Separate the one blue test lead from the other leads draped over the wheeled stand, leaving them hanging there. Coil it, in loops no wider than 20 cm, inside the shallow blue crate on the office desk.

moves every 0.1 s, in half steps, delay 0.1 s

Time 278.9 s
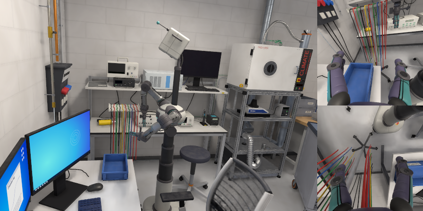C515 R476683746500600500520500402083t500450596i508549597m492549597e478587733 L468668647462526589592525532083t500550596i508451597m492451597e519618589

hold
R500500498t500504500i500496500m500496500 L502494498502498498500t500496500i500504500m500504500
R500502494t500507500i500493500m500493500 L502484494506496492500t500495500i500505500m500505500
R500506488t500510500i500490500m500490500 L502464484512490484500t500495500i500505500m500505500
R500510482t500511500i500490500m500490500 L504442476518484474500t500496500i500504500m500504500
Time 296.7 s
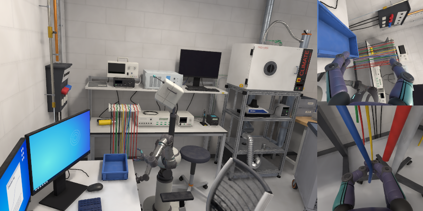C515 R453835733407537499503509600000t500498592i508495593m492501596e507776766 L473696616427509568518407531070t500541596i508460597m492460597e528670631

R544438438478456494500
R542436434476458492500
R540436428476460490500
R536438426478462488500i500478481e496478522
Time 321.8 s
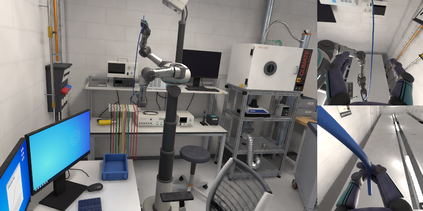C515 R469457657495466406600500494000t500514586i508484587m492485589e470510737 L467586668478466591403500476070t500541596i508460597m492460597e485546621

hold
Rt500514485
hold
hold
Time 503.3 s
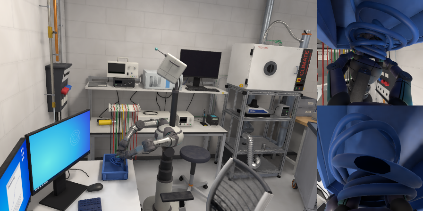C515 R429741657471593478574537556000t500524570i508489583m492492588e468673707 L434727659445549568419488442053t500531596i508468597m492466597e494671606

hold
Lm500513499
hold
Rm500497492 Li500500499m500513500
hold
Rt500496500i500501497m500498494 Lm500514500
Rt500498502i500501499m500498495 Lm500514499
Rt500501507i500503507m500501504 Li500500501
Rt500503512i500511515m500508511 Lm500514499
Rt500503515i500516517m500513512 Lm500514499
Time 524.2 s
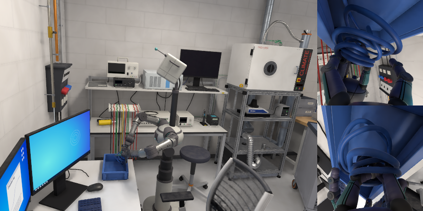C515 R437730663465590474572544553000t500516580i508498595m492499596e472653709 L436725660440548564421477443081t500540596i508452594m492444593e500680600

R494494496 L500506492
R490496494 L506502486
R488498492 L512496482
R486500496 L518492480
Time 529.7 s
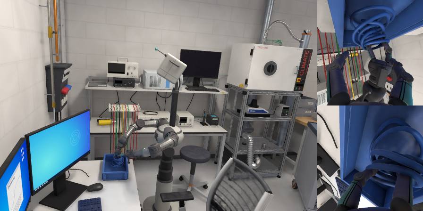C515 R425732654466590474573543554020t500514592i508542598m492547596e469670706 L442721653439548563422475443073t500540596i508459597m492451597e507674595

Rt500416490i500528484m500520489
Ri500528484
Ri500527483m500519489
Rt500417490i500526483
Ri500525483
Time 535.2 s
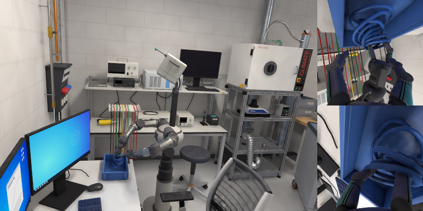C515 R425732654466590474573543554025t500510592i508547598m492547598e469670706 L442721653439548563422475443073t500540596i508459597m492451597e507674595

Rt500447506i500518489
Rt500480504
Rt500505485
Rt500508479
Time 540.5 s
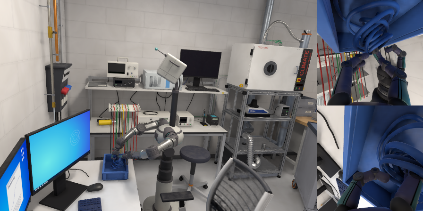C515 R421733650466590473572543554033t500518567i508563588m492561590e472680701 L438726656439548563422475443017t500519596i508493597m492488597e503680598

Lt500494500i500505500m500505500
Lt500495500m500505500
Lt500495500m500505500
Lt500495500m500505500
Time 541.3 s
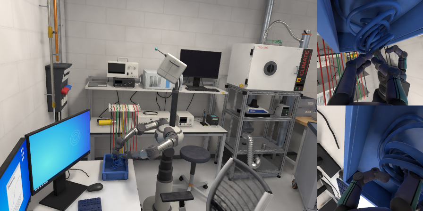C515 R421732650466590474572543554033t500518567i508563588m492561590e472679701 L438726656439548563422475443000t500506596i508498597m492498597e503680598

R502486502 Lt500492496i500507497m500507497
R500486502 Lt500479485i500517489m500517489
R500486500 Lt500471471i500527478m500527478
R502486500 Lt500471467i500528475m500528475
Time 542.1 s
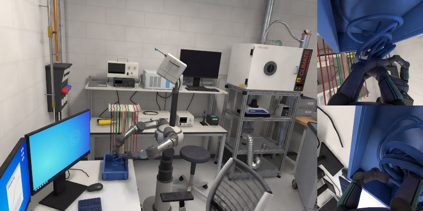C515 R421727650466590474572543554033t500518567i508563588m492561590e471675702 L438726656439548563422475443000t500481578i508519585m492519585e503680598

Li500479512m500479512
Lt500521514i500483509
hold
Li500485507m500485507
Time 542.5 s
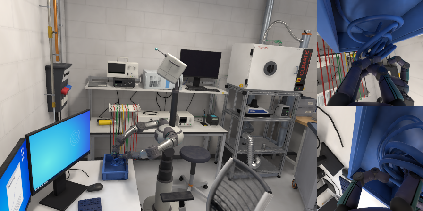C515 R421727650466590474573543554033t500518567i508563588m492561590e471675702 L438726656439548563422475443000t500483583i508511590m492512590e503680598

Lt500512508i500493504m500493504
Lt500494496i500509495m500507497
Lt500483484i500519486m500517487
Lt500479476i500522479m500521480
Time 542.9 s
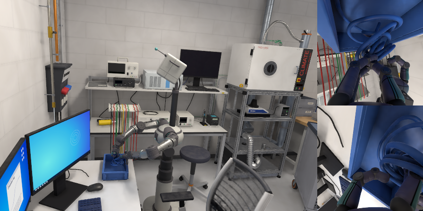C515 R421727650466590474572543554033t500518567i508563588m492561590e471675702 L438726656439548563422475443000t500491590i508508593m492508592e503680598

Lt500481479i500519482m500519482
Lt500487486i500513487m500513487
Lt500495497i500506496m500506496
Lt500522516i500478514m500478514
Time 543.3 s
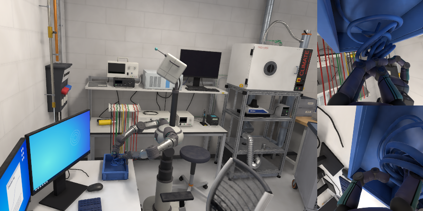C515 R421727650466590474572543554033t500518567i508563588m492561590e471675702 L438726656439548563422475443000t500480580i508520583m492520583e503680598

hold
hold
Lt500520511i500483508m500483508
hold
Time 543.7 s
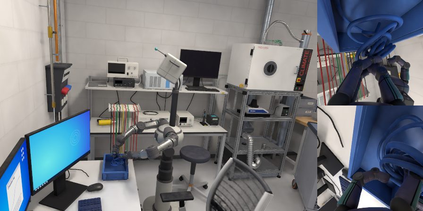C515 R421727650466590474572543554033t500518567i508563588m492561590e471675702 L438726656439548563422475443000t500489589i508509592m492509592e503680598

Lt500494495i500508494m500508494
Lt500481480i500520483m500519484
Lt500479476i500522480m500521481
Lt500483480i500518484m500517485
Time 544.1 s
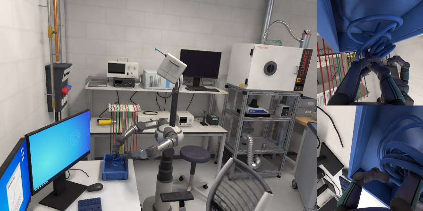C515 R421727650466590474572543554033t500518567i508563588m492561590e471675702 L438726656439548563422475443000t500487586i508513589m492513589e503680598

Lt500490490i500512490m500511490
Lt500522517i500480514m500480514
Li500479513m500479513
Li500480511
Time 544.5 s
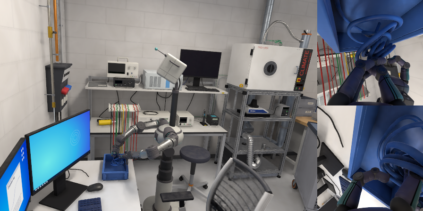C515 R421727650466590474572543554033t500518567i508563588m492561590e471675702 L438726656439548563422475443000t500484585i508517587m492517587e503680598

Lm500483508
Lt500519510i500484508m500484508
Li500484508m500484508
Lm500484508
Lt500518509i500485507
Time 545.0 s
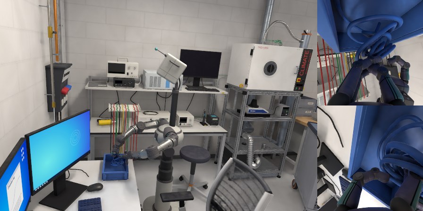C515 R421727650466590474572543554033t500518567i508563588m492561590e471675702 L438726656439548563422475443000t500490589i508509592m492509592e503680598

Lt500493494i500508495m500506496
Lt500482481i500518485m500517486
Lt500481479i500519484m500518485
L500494500t500492492i500506494m500505495
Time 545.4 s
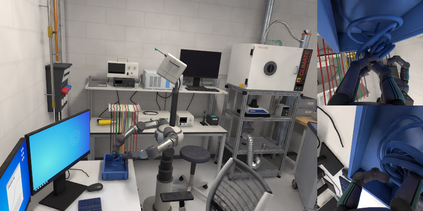C515 R421727650466590474572543554033t500518567i508563588m492561590e471675702 L438726656439548563422475443000t500487586i508512590m492512590e503680598

L502488500t500513507i500485506m500485506
L502482500t500525513i500476509m500476509
L500480500t500528514i500475509m500475509
L500482500t500524511i500480507m500479507
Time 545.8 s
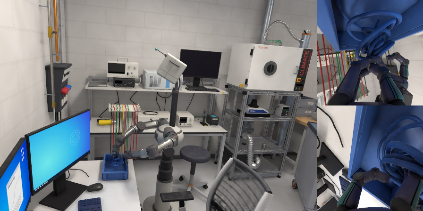C515 R421727650466590474572543554033t500518567i508563588m492561590e471675702 L438723656439548563422475443000t500491587i508505591m492506591e503677598

L502484500m500486504
L502486498
L500490500t500505501m500496501
hold
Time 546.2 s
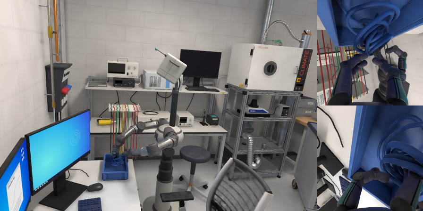C515 R421727650466590474572543554033t500518567i508563588m492561590e471675702 L439720656439548563422475443010t500511597i508490597m492489596e503674597

hold
hold
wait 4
L500502498
L500508498
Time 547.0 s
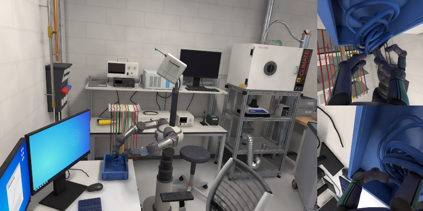C515 R421727650466590474572543554033t500518567i508563588m492561590e471675702 L438720656439548563422475443012t500512596i508489597m492488597e503674597

L500512500
L500514500
L500514500
L502516500
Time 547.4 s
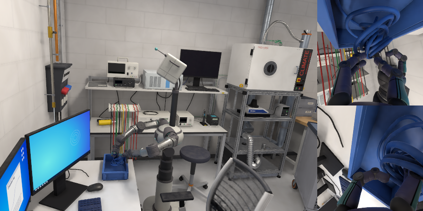C515 R421727650466590474572543554033t500518567i508563588m492561590e471675702 L438723656439548563422475443012t500512596i508489597m492488597e503676598

L502514500
L500512500
L500514500
L502514500t500501501
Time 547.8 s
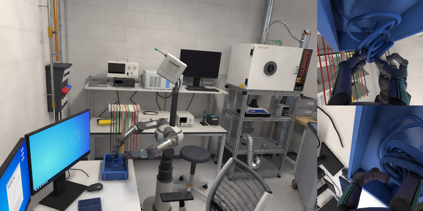C515 R421728650466590474572543554032t500518567i508563588m492559591e471675702 L438726656439548563422474443013t500512596i508489597m492488597e503679598

R502494502 L502510500
hold
L500506500
hold
Rt500499499i500496503
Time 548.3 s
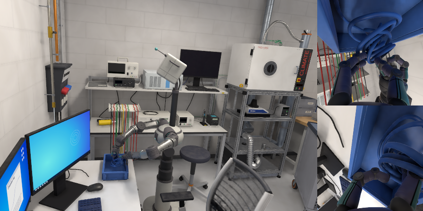C515 R421728650465590473572544554031t500518567i508562589m492558592e471675702 L438726656439548563422474443013t500513596i508489597m492488597e503680598

Ri500488507
Ri500480507 Lt500499500
hold
Ri500486503
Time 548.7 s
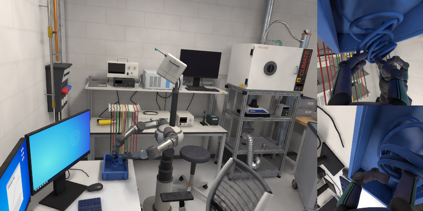C515 R421728650465590473572544554025t500517566i508550595m492557592e471675702 L438727656439548563422474443013t500513596i508489597m492488597e503680598

hold
hold
Rt500500499
Ri500494501
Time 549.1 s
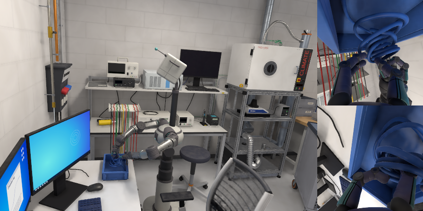C515 R421728650466590473572543554022t500517565i508544596m492555593e471675702 L438727656439548563422474443013t500513596i508489597m492488597e503680598

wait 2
L500506500
L500508500t500498500
L500510500
L500512498
L498512498
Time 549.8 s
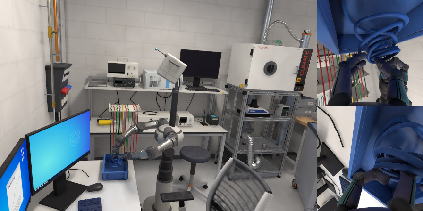C515 R421728650465590473572544554021t500517565i508543596m492555594e471675702 L438728656439548563422474443013t500512596i508489597m492488597e503681598

L498512500
L500512500
L500512500
hold
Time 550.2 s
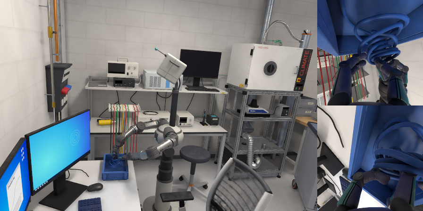C515 R421728650465590473572544554020t500517565i508542596m492554594e471675702 L438729656439548563422474443012t500512596i508489597m492488597e502681599

hold
hold
Ri500508499m500489502 Lt500500499
Ri500512498m500487503
Ri500512497m500487502
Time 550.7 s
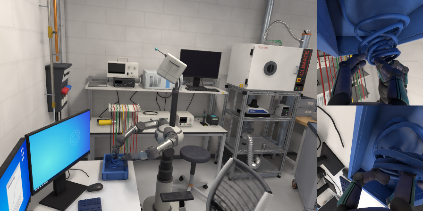C515 R421728650465590473572544554019t500517565i508547596m492547596e471675702 L437729655439548563422474443013t500513596i508489597m492488597e502681599

Ri500512495m500489501 Lt500499500
Ri500510495 L502504500
Lt500498500
hold
Lt500497500
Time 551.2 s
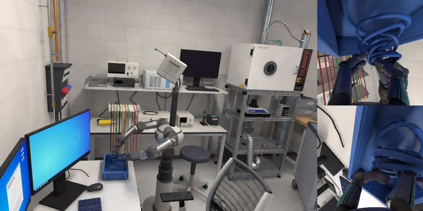C515 R421728650465590473572544554020t500517565i508554594m492542596e471675702 L437729655439548563422474443014t500513596i508489597m492488597e502681599

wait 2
L500508500
L500512500t500497499
L500516500
L498516498
L498518498
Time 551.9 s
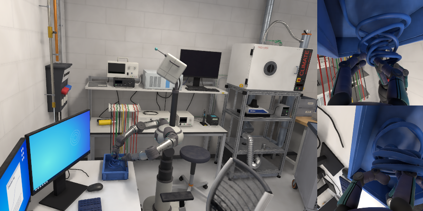C515 R421728650465590473572544554020t500517565i508555594m492542596e471675702 L437731655439547563422474444013t500513596i508489597m492488597e501682599

L498520498
hold
hold
Lt500499501
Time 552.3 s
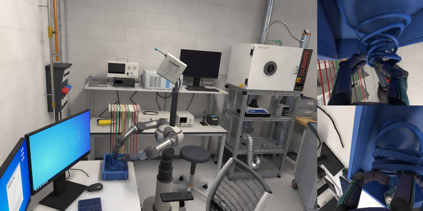C515 R421729650464589473572545554020t500517564i508555594m492542597e471676702 L436731655439548563422474444012t500512595i508489597m492488597e501682600

hold
Ri500496502m500504500
Ri500491503m500506501 Lt500499501
Rm500507500
Lt500501500
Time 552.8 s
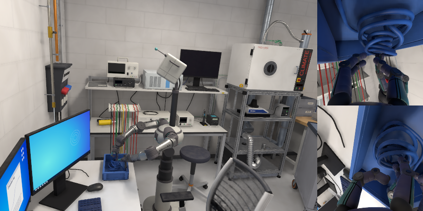C515 R421727650465590473572545554020t500517565i508549596m492547597e471675702 L436733655439548563422474444011t500511596i508489597m492488597e501682600

Ri500498500
hold
Lt500501500
hold
hold
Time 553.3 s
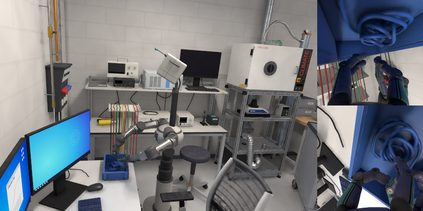C515 R421727650466590474573543554019t500517565i508546597m492549597e471675702 L436733655439548563422475443012t500512596i508489597m492488597e500683600

hold
R502496500t500484522i500480500m500479500 L504494496t500503500i500497500m500497500
R502490500t500454531i500484500m500482500 L506488492t500507500i500493500m500493500
R500482500t500454528i500490500m500487499 L512480486t500510500i500490500m500490500
R500474498t500461513i500503500m500501499 L516472478t500511500i500488500m500489500
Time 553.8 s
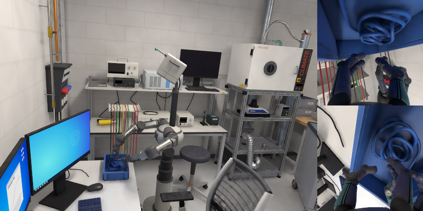C515 R421725650466590474572543554034t500486595i508531597m492532597e471673703 L438731653439548563422475443023t500518596i508483597m492483597e502680599

R502466498t500474502i500509500m500508500 L518462468t500512500i500488500m500488500
R500458498t500484499m500508500 L520454458t500510500i500490500m500490500
R500456498t500491498 L520450456
R502456498 L520450454
